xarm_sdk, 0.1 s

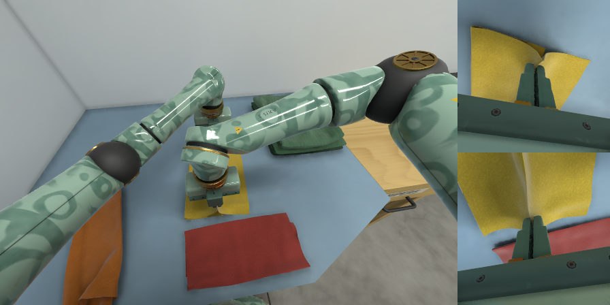R 373 32 871, 1 -2 -100, 15 -99 2, 2. L 602 49 870, -1 -1 -100, 15 -99 1, 2. Base. Head 0 49. Camera 179 0 1289, 66 0 -75, 0 -100 0
right.set_servo_cartesian([372.8, 32.3, 870.7, 178.6, -0.5, 8.8])
right.set_gripper_position(18)
left.set_servo_cartesian([601.8, 49.2, 869.6, 179.6, 0.5, 8.5])
left.set_gripper_position(18)
base.move(0.0, 0.0, 0.0)
head.move(0.1, 48.7)

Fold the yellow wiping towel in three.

right.set_servo_cartesian([371.4, 40.6, 883.3, 177.8, -0.3, 8.8])
right.set_gripper_position(0)
left.set_servo_cartesian([601.2, 57.9, 882.0, 178.4, 0.8, 8.6])
base.move(0.2, 0.2, 0.0)
head.move(0.2, 48.7)
